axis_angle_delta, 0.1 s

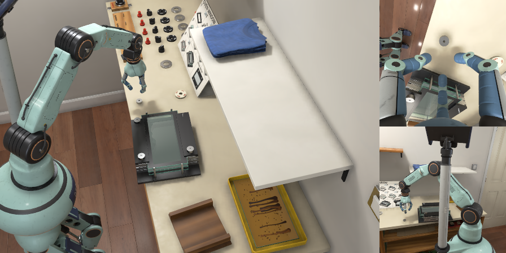R 404 403 116, 0 0 -100, 100 -9 0, 46, tips 0 -31 146, 27 16 146, -27 15 146. Base. Camera 318 -1151 1491, 14 67 -73, 97 -23 -3

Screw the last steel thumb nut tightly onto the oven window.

position: 0.3 1.3 -2.9; rotation: 0.10 -0.05 0.99 4.5; gripper: 4.7; thumb: 0.0 0.0 0.0; index: 0.1 0.0 0.0; middle: 0.0 0.0 0.0
